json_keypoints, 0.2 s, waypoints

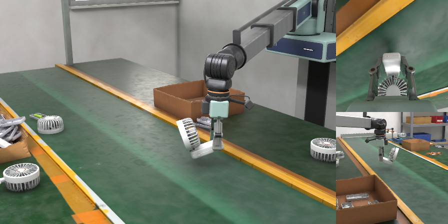R 886 454 72, 6 2 -100, 47 88 5, 41. Camera 1655 1448 558, -50 -82 -30, -85 52 -1
{"arm": {"points": [878.2, 451.6, 191.5, 871.2, 426.9, 70.4, 900.2, 480.5, 73.2]}}

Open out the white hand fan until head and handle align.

{"arm": {"points": [894.5, 436.1, 206.1, 873.3, 433.6, 85.2, 902.1, 476.0, 90.3]}}
